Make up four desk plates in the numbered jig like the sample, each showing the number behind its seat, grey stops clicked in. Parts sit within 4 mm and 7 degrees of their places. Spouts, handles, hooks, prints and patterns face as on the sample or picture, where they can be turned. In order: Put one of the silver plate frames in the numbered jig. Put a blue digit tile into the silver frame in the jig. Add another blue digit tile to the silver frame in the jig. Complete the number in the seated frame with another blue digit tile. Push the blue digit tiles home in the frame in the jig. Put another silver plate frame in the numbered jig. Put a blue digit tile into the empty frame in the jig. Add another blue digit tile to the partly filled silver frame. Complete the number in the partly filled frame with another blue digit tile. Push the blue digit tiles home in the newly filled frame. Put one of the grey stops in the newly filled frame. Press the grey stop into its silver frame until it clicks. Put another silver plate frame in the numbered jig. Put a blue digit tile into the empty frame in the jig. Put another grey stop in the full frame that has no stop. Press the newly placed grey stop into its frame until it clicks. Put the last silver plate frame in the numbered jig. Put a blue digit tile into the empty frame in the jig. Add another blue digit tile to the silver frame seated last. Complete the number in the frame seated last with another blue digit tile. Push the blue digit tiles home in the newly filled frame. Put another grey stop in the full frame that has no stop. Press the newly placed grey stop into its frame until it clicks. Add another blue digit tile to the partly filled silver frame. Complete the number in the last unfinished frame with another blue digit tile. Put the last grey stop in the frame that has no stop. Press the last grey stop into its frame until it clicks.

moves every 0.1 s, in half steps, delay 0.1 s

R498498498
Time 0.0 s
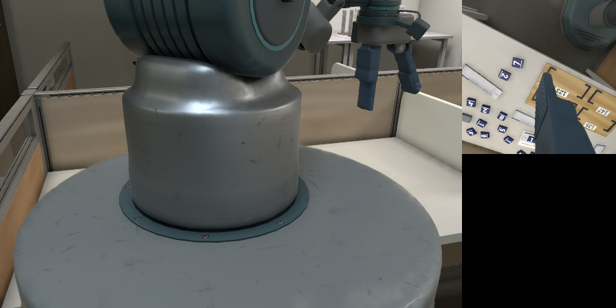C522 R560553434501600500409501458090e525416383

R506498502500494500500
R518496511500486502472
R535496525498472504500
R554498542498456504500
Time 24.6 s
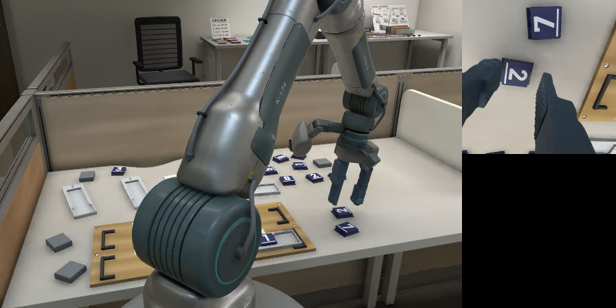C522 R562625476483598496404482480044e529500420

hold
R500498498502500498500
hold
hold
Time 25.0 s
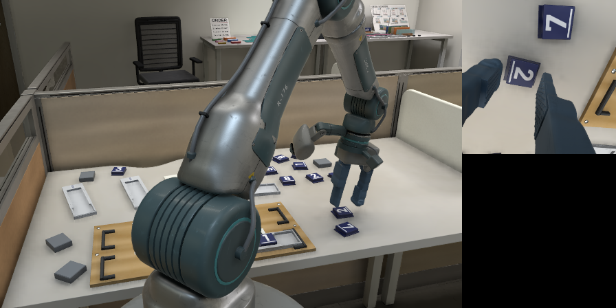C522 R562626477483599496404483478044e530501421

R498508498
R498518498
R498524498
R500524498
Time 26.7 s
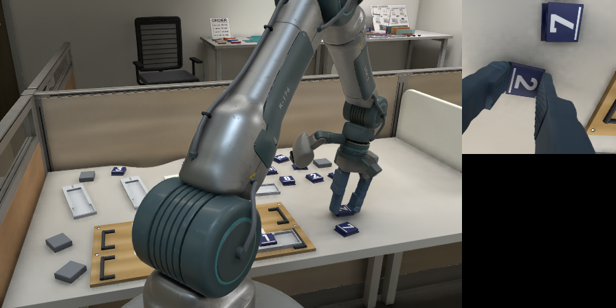C522 R562628477483598496404483480035e530502422

R473446479500534498500
R455454466500554498500
R440468456500572496500
R430482449498584496500
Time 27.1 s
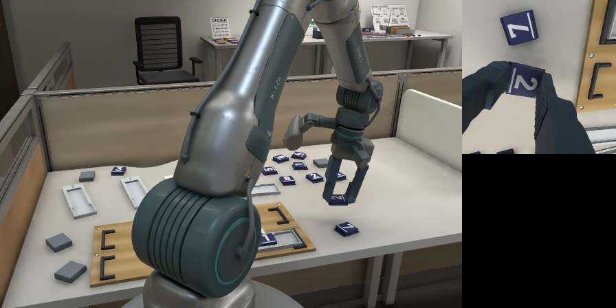C522 R553619470485599503403485518035e522491412

R426490445498590496500
R424498443498594496500
R424504443496592496500
R434514449496584498500
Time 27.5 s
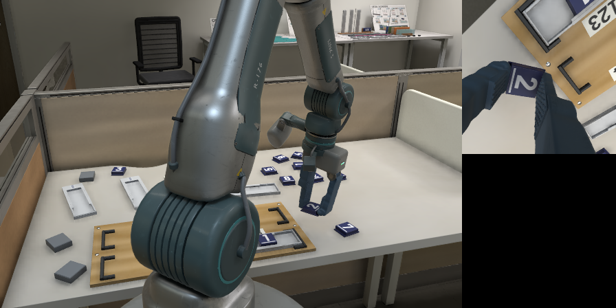C522 R537619458493599509437488577035e510482400

R446520458496570498500
R459522468498552500500
R473518479498534500500
R486510487498516500500
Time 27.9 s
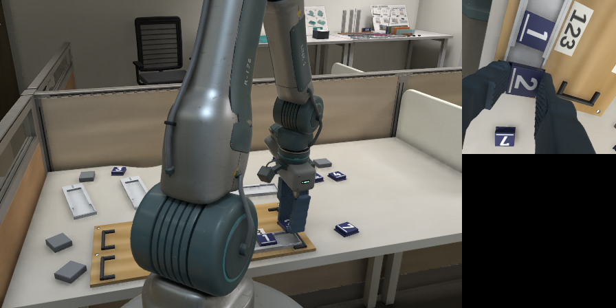C522 R528624452498600509473490596035e505480399

hold
hold
hold
R502506500
R502514500500502500500
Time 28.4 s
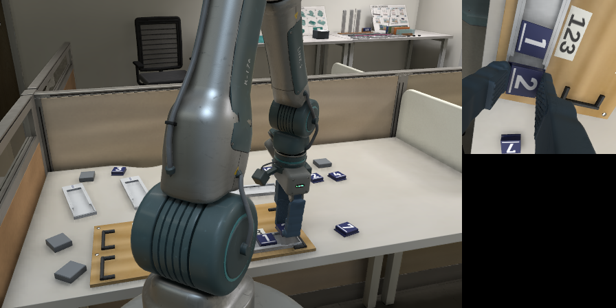C522 R527624451498600509475491596035e506481400

R502518500
R500516498
R500510496
R498502498500500500510
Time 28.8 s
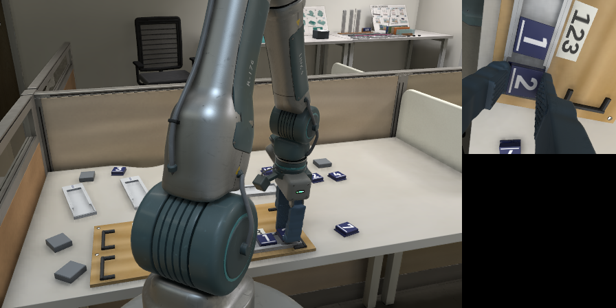C522 R527629451498600509475491597035e507482403

R498498498500500500509
hold
R500498498
hold
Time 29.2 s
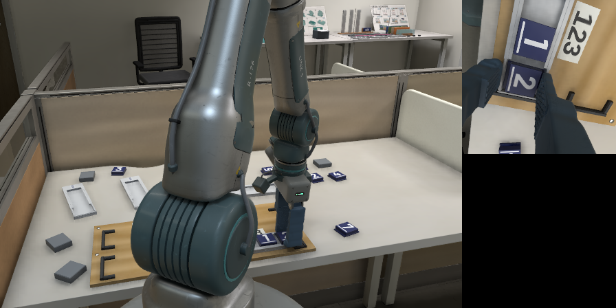C522 R527629451498600509475491597044e507483403

hold
hold
R510490500
R522484501
R542486492502500500500
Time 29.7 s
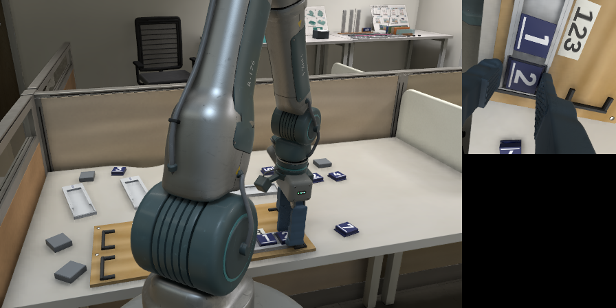C522 R530627452498600509476491597044e508482402

R555496482
R543504480
R519508483
R495504486
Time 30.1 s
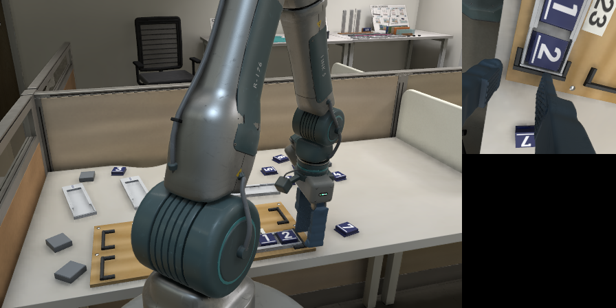C522 R538628448497600509475490596044e512483401

R481500487
R466498489
R457498486
R453498486
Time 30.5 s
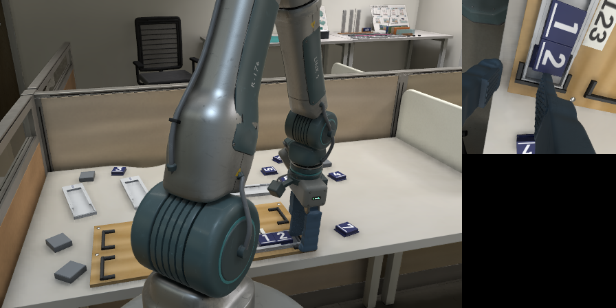C522 R532628446498600509475490596044e509482400

R457498486
R472498491
hold
hold
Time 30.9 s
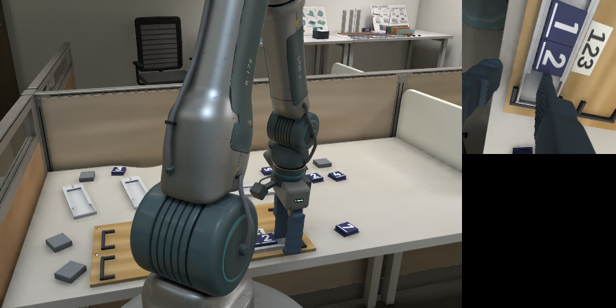C522 R526628445498600509475490596044e506481399

hold
R506482500
R510466506500496500500
R501458516500482502500
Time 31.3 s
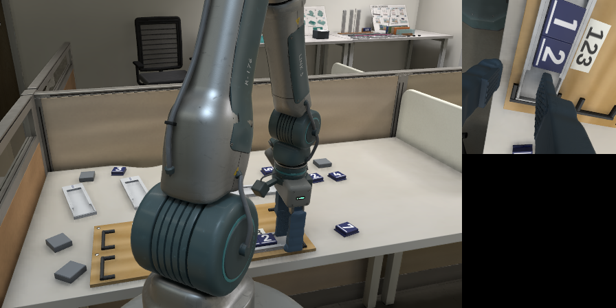C522 R527625445498600509474490596044e505480397

R491460530500466504500
R482468549498446504500
R475478567498428506500
R471488579496416508500
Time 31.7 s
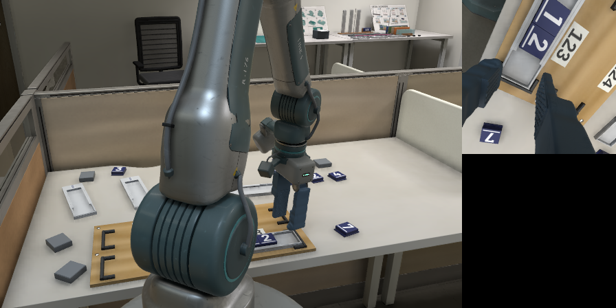C522 R524619456492600505440491579044e504480399

R469492583496410508500
R469494583494408506500
R469496583494406504500
R467498585494406504500
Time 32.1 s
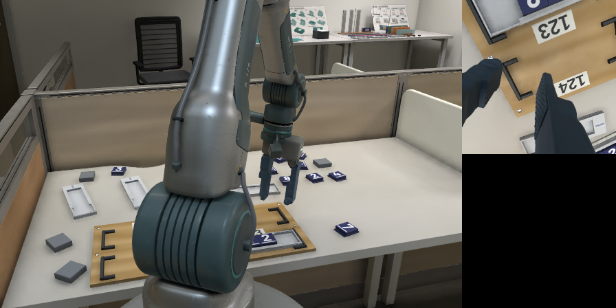C522 R517618475489599492403491523044e504487415

R467500585494408504500
R469498583494408502500
R471498583494408500500
R469498583494408498500
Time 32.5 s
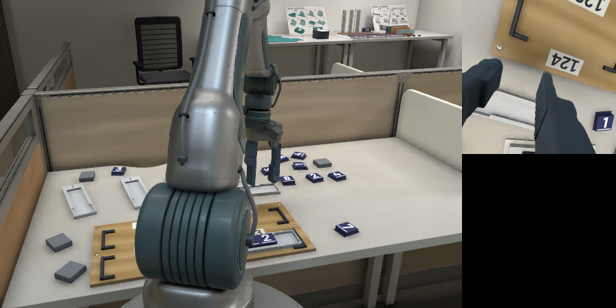C522 R510618493498598481411490455044e499498430

R469498585494408496500
R469498585496406494500
R469498583496406494500
R469498583498408492500
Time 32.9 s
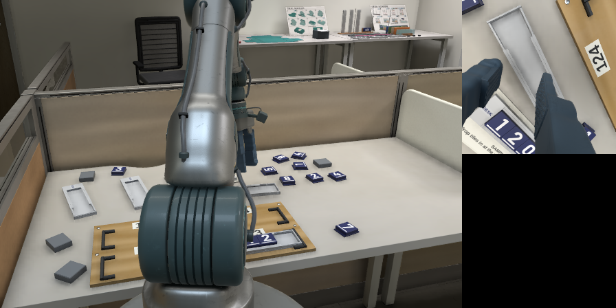C522 R504618512516597481462489408044e490508442

R469498585500408492500
R469498585502406492500
R469498585502406492500
R471498583504408492500
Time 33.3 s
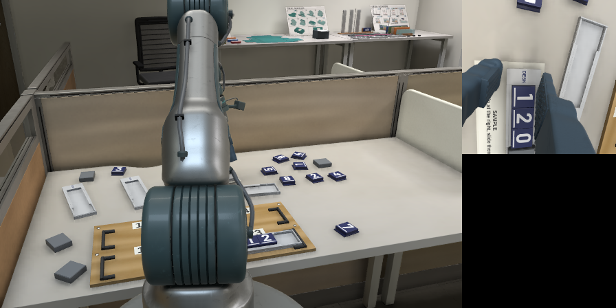C522 R497618531530595498530488405044e483515447

R471498585506406494500
R471502585508406494500
R469506583508408496500
R471514575508418496500
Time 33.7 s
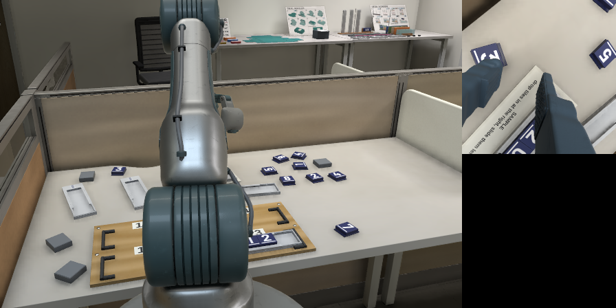C522 R490619550527594522584488447044e480519450

R477518563510430498500
R484520543508450500500
R491518528506468500500
R496510512504484500500
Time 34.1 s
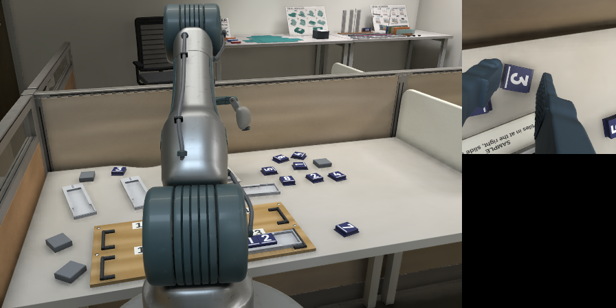C522 R486624561517592534598488484044e481524452

R500500502
hold
hold
hold
hold
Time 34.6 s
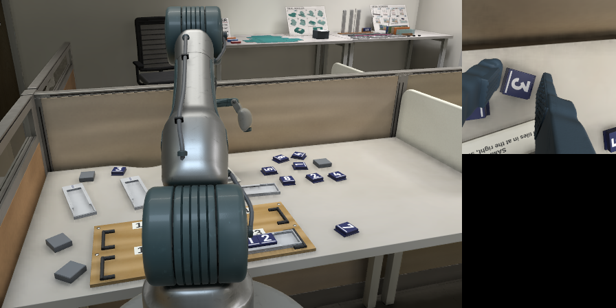C522 R486624562516592536598488485044e482524453

hold
R500496496
hold
R498496496
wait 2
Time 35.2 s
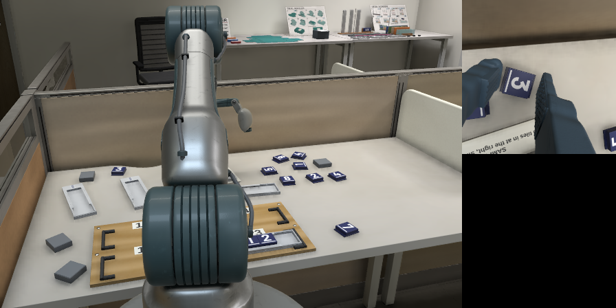C522 R486624561516592536598488485044e481523452

R498508498
R496520498
R496526498
R498522498
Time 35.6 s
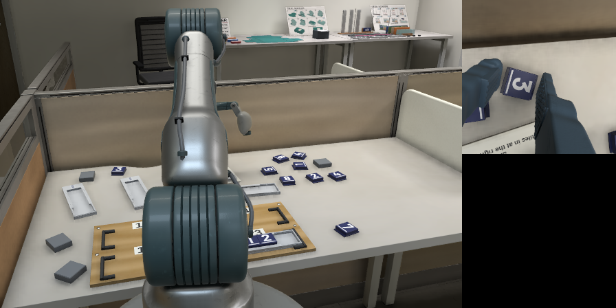C522 R485628561516592535598488485044e481525453

R498512498
R498504496500502500485
hold
R498498498
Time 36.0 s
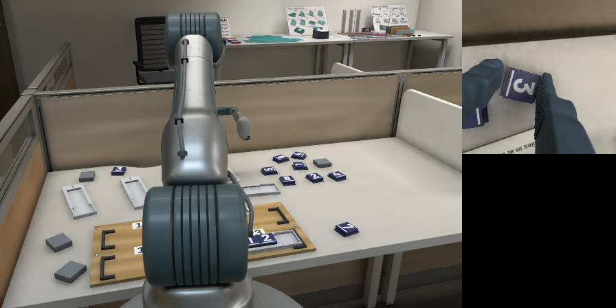C522 R485630561516592535598488485035e481526454

hold
R498496498
R498496498500498500492
hold
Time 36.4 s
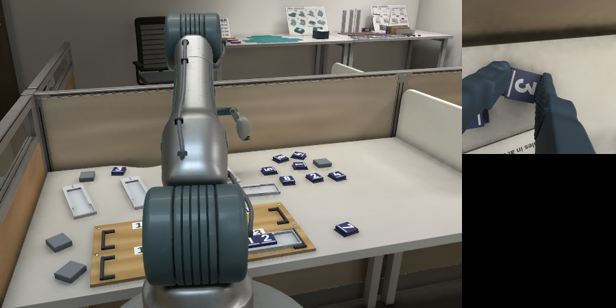C522 R485630561516592535598488485034e481527454

hold
hold
R500480496500502500500
R500462492500506500500
R505450480502520500500
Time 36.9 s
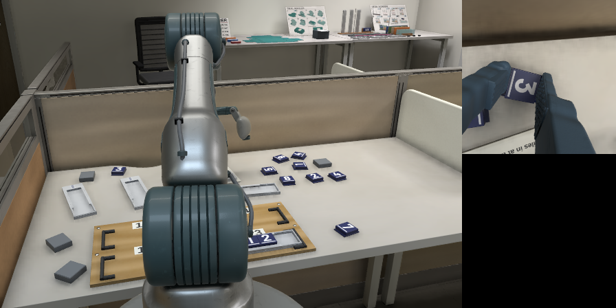C522 R485628561516592535598488484034e481525453

R511450464500536500500
R518458445500558500500
R525472429498578500500
R529484417498590498500
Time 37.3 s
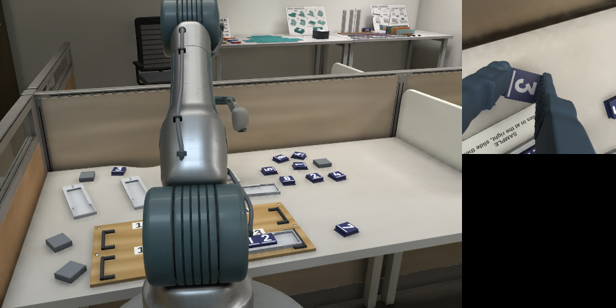C522 R488619552526592529587490452034e479517448

R532490409498598498500
R532494405498602500500
R532496405498602500500
R534498405498602500500
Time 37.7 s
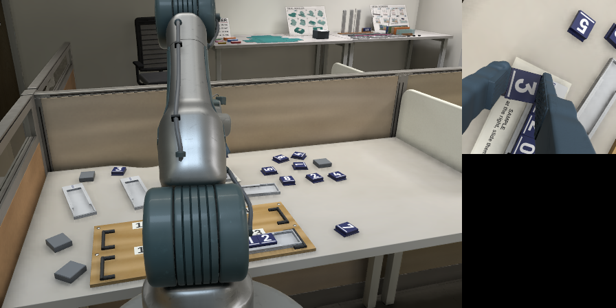C522 R495618533538592504533490406034e479515447

R534498405498602500500
R534498405498602500500
R532498405498602500500
R532498407498602500500
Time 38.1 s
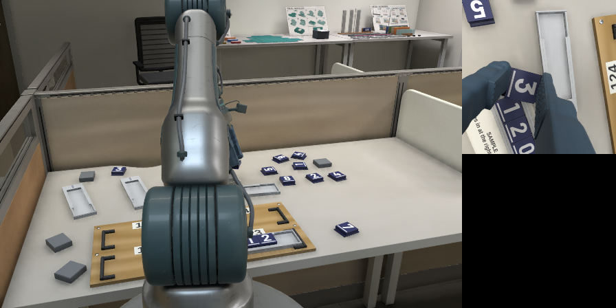C522 R503618514530592476459490409034e487512445

R532496407498602500500
R532498405500602500500
R532496407500600500500
R532496407500600500500
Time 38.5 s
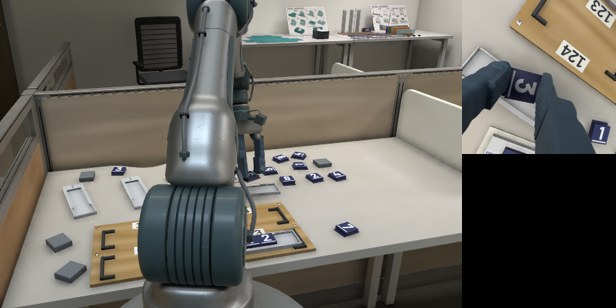C522 R510618494505592462407490464034e498505438

R530496409500600500500
R530496409500600500500
R532498409500600500500
R532500407498600500500
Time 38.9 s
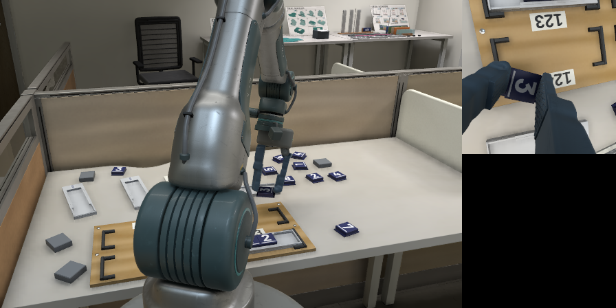C522 R517618474477592469408490538034e510495424

R532504409498598500500
R527508419498586498500
R523514433498572498500
R516516451498552498500
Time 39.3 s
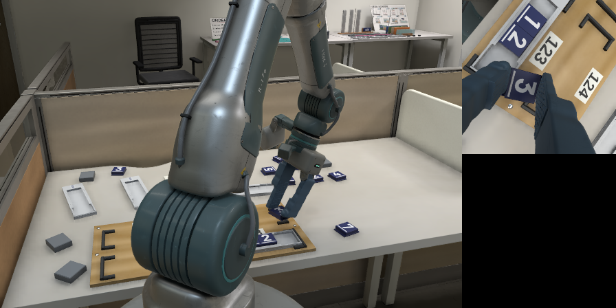C522 R523620456462592491454490588034e516487409

R511514466498534498500
R505506484500516498500
hold
hold
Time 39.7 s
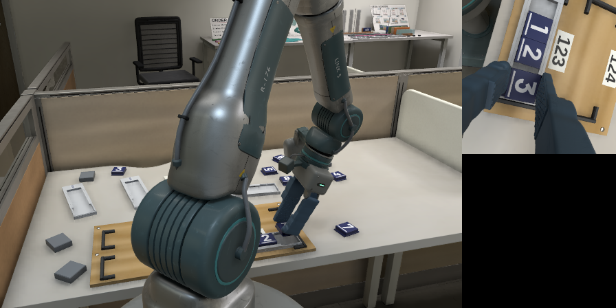C522 R525623450462592500475490596034e518486405

hold
hold
R500506498500502500500
R502516498500504500500
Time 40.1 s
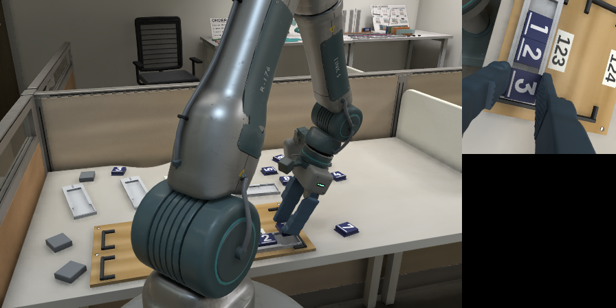C522 R525623450462592499475490596034e518487406

R502520498
R500516498
R498510498
R498504498500500500510
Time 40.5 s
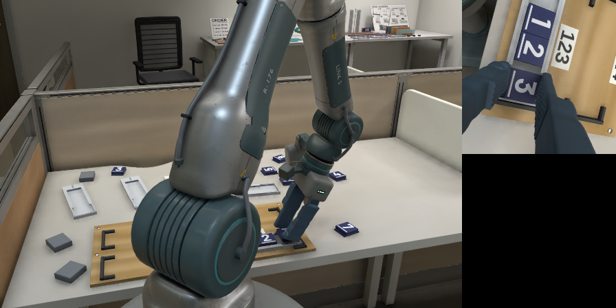C522 R526627450461592500477490597034e520489408

R500498498500500500509
hold
hold
R498498498
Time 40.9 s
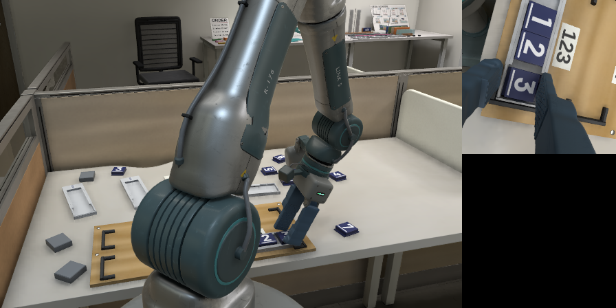C522 R526627451461592500477491597044e520489408

hold
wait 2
R516494501505502486500
R536490503507502472500
R552490496507502466500
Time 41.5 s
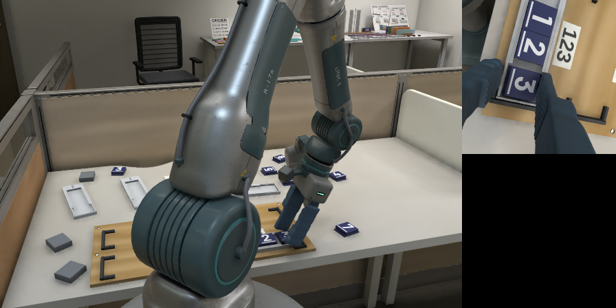C522 R528627451468595502477490597044e517486406

R561498484507504464500
R545508480507504466500
R519512481507502470500
R497508486505502480500
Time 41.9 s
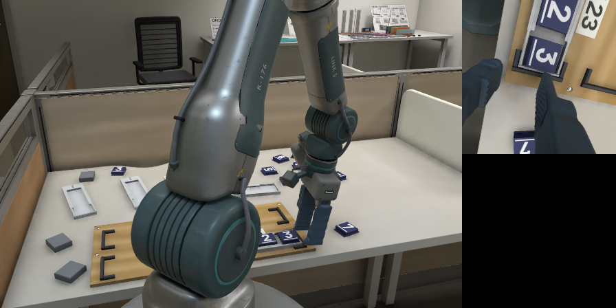C522 R539628448492599508477490597044e514483401

R480502489
R468498491
R460498488
R462498488
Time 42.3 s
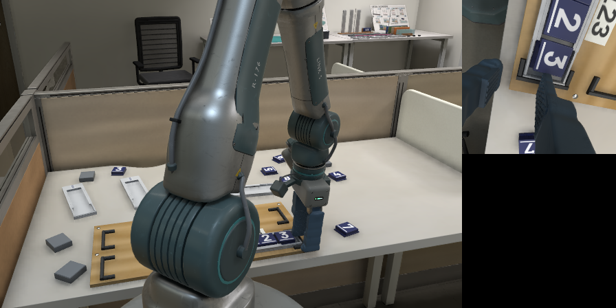C522 R534628447498600509477490597044e510482400

R468498489
R476498491
R486498493
R494496498
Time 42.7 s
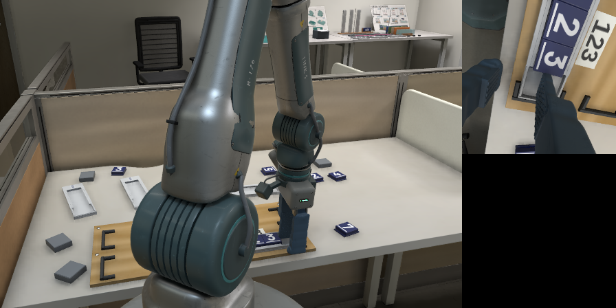C522 R528629445498600509477491597044e507481399

hold
R498498498
hold
hold
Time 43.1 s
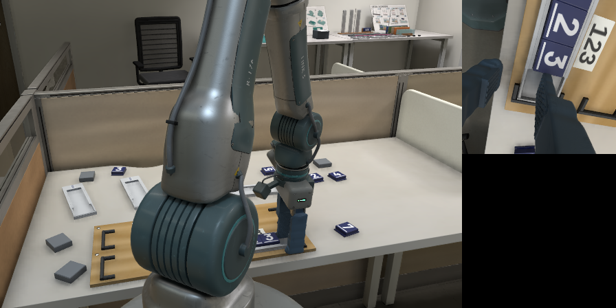C522 R527629445498600509477490597044e507481399

hold
R504496498
R510494500
R508482502500498500500
